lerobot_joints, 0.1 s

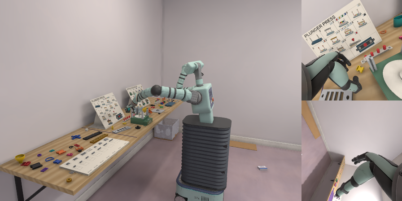R joints 74 37 45 118 26 113 86, 141 -511 434, -80 12 -59, -27 -95 18, 81, tips 13 -10 103, 18 89 104, 3 90 105. L joints 105 59 -107 81 90 -39 80, 679 209 122, 3 -26 -96, -99 -15 1, 23, tips 13 -15 90, 13 -64 92, 5 -36 62. Torso joints 190. Base. Camera -221 1919 687, 36 -90 -22, -93 -38 1
{"right_j1.pos": 73.7, "right_j2.pos": 37.3, "right_j3.pos": 44.9, "right_j4.pos": 117.8, "right_j5.pos": 26.2, "right_j6.pos": 113.3, "right_j7.pos": 85.7, "right_grip.pos": 100, "right_thumb_x.pos": 12.6, "right_thumb_y.pos": -10.4, "right_thumb_z.pos": 103.3, "right_index_x.pos": 17.8, "right_index_y.pos": 89.0, "right_index_z.pos": 104.3, "right_middle_x.pos": 3.4, "right_middle_y.pos": 89.6, "right_middle_z.pos": 105.3, "left_j1.pos": 104.9, "left_j2.pos": 59.3, "left_j3.pos": -106.5, "left_j4.pos": 81.0, "left_j5.pos": 89.6, "left_j6.pos": -39.0, "left_j7.pos": 80.4, "left_grip.pos": 28, "left_thumb_x.pos": 13.5, "left_thumb_y.pos": -14.6, "left_thumb_z.pos": 90.3, "left_index_x.pos": 13.5, "left_index_y.pos": -63.8, "left_index_z.pos": 91.6, "left_middle_x.pos": 5.5, "left_middle_y.pos": -36.3, "left_middle_z.pos": 62.4, "t1.pos": 190.2, "forward.pos": 0.0, "left.pos": 0.0, "turn_left.pos": 0.0}

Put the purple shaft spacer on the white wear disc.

{"right_j1.pos": 57.9, "right_j2.pos": 43.0, "right_j3.pos": 35.8, "right_j4.pos": 115.9, "right_j5.pos": 27.2, "right_j6.pos": 112.3, "right_j7.pos": 95.0, "right_grip.pos": 100, "right_thumb_x.pos": 12.6, "right_thumb_y.pos": -10.3, "right_thumb_z.pos": 103.3, "right_index_x.pos": 17.8, "right_index_y.pos": 89.0, "right_index_z.pos": 104.3, "right_middle_x.pos": 3.4, "right_middle_y.pos": 89.6, "right_middle_z.pos": 105.3, "left_j1.pos": 104.9, "left_j2.pos": 59.2, "left_j3.pos": -106.6, "left_j4.pos": 81.0, "left_j5.pos": 89.6, "left_j6.pos": -39.0, "left_j7.pos": 80.5, "left_grip.pos": 29, "left_thumb_x.pos": 13.5, "left_thumb_y.pos": -14.5, "left_thumb_z.pos": 90.3, "left_index_x.pos": 13.5, "left_index_y.pos": -63.9, "left_index_z.pos": 91.5, "left_middle_x.pos": 5.5, "left_middle_y.pos": -36.4, "left_middle_z.pos": 62.5, "t1.pos": 190.3, "forward.pos": -0.1, "left.pos": -0.2, "turn_left.pos": 0.0}
